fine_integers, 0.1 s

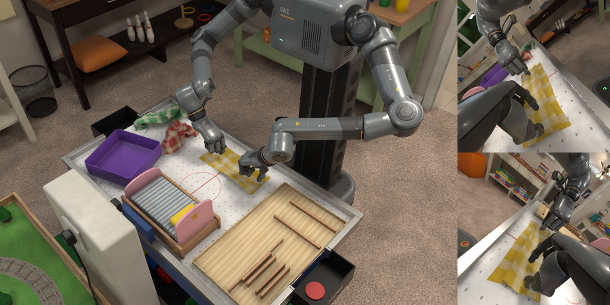R 478 -82 33, -1 1 -100, 8 100 1, 15, tips 17 24 123, 25 68 125, 6 43 75, -13 40 67. L 480 105 31, 1 0 -100, -14 99 0, 14, tips 17 -25 123, 25 -68 125, 6 -44 75, -13 -40 66. Base. Camera 1203 753 1070, -50 -52 -69, -70 72 -4
47795,-8199,3288,-1198,-31297,-133,1494,1663,2440,12326,2545,6819,12479,560,4348,7511,-1310,4023,6687,47958,10531,3132,-2172,31253,-17,1438,1703,-2495,12314,2543,-6804,12465,560,-4361,7470,-1310,-4013,6626,0,0,0

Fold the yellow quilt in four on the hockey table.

47822,-8242,3185,-1200,-31298,-133,1535,1679,2484,12332,2512,6843,12482,560,4350,7523,-1311,4028,6653,47960,10533,3028,-2171,31254,-19,1464,1693,-2476,12315,2591,-6821,12471,560,-4362,7458,-1312,-4013,6638,-6,0,2
